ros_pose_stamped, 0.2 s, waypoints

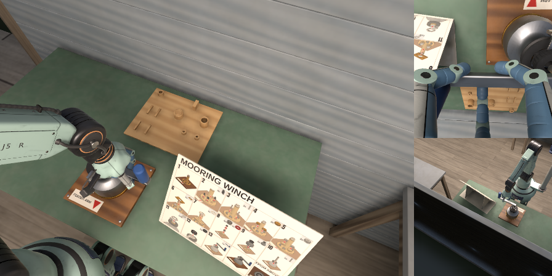R 304 -78 221, 11 -5 -99, 50 86 1, 36, tips 0 -29 145, 26 13 147, -18 9 145. Base. Camera 146 -375 867, 48 18 -86, 40 -92 4
pose: {position: {x: 0.3043, y: -0.0780, z: 0.2214}, orientation: {x: 0.260, y: 0.964, z: -0.011, w: 0.059}}
gripper: {position: 0.0363}
thumb: {thumb_x: 0.0000, thumb_y: -0.0294, thumb_z: 0.1449}
index: {index_x: 0.0255, index_y: 0.0132, index_z: 0.1469}
middle: {middle_x: -0.0180, middle_y: 0.0094, middle_z: 0.1448}
base: {forward: 0.0000, left: 0.0000, turn_left: 0.000}

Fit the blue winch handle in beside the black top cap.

pose: {position: {x: 0.3041, y: -0.0771, z: 0.2174}, orientation: {x: 0.261, y: 0.963, z: -0.014, w: 0.059}}
gripper: {position: 0.0217}
thumb: {thumb_x: 0.0000, thumb_y: -0.0262, thumb_z: 0.1441}
index: {index_x: 0.0181, index_y: 0.0139, index_z: 0.1451}
middle: {middle_x: -0.0038, middle_y: 0.0021, middle_z: 0.1376}
base: {forward: 0.0000, left: -0.0001, turn_left: 0.000}
